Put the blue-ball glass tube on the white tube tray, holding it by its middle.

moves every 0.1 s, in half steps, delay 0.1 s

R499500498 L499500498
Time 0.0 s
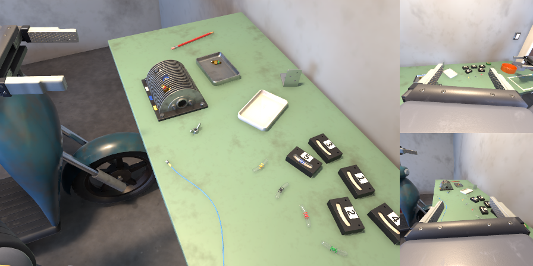C549 R538595261498507600598482503110e522520175 L450570349599507510510502400110e404514286

L514504502502504504500
L538512506503510507500
L564522509504516513500
L582532514507518519484
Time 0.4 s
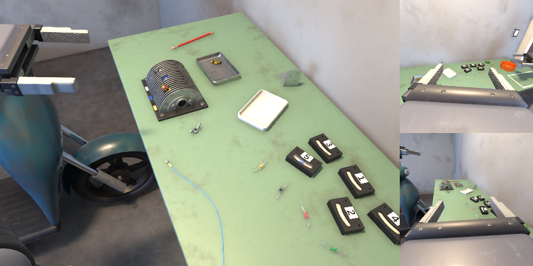C549 R538595261498507600598482503110e522520175 L458572350599512503503504400110e406513290

L592536516508520521500
L595538514508522521484
L593540513508522521500
L590540512508522521486
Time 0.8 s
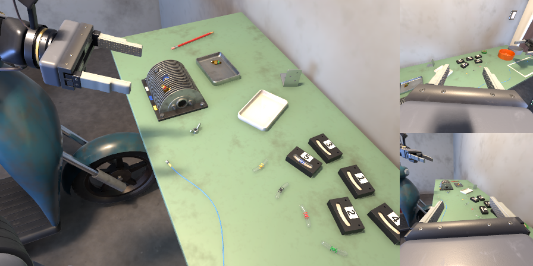C549 R538595261498507600598482503110e522520175 L478581353595528488486509401080e415514301

L589542510508522521500
R499498498 L591544510508522521486
L590546508508522521500
L588548509508522521485
